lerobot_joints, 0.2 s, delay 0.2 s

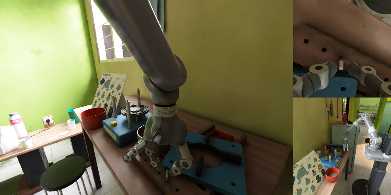R joints 62 42 38 113 -52 46 -117, 487 -254 84, 0 0 -100, -28 96 0, 16, tips 0 -21 175, 30 125 157, 0 18 178, -30 125 157. Torso joints 925. Base. Camera 233 -449 400, 67 69 -28, 70 -71 -7
{"j1.pos": 61.9, "j2.pos": 41.8, "j3.pos": 37.9, "j4.pos": 112.7, "j5.pos": -51.8, "j6.pos": 45.9, "j7.pos": -117.2, "grip.pos": 10, "thumb_x.pos": 0.0, "thumb_y.pos": -20.9, "thumb_z.pos": 175.4, "index_x.pos": 30.3, "index_y.pos": 124.7, "index_z.pos": 156.9, "middle_x.pos": 0.0, "middle_y.pos": 18.2, "middle_z.pos": 178.2, "ring_x.pos": -30.3, "ring_y.pos": 124.8, "ring_z.pos": 156.8, "t1.pos": 924.8, "forward.pos": 0.0, "left.pos": 0.0, "turn_left.pos": 0.0}

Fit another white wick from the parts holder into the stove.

{"j1.pos": 61.2, "j2.pos": 42.6, "j3.pos": 37.0, "j4.pos": 112.7, "j5.pos": -52.4, "j6.pos": 44.7, "j7.pos": -116.2, "grip.pos": 11, "thumb_x.pos": 0.0, "thumb_y.pos": -21.1, "thumb_z.pos": 175.4, "index_x.pos": 30.3, "index_y.pos": 124.1, "index_z.pos": 157.8, "middle_x.pos": 0.0, "middle_y.pos": 17.7, "middle_z.pos": 178.2, "ring_x.pos": -30.3, "ring_y.pos": 124.6, "ring_z.pos": 157.5, "t1.pos": 924.8, "forward.pos": 0.1, "left.pos": 0.0, "turn_left.pos": 0.0}
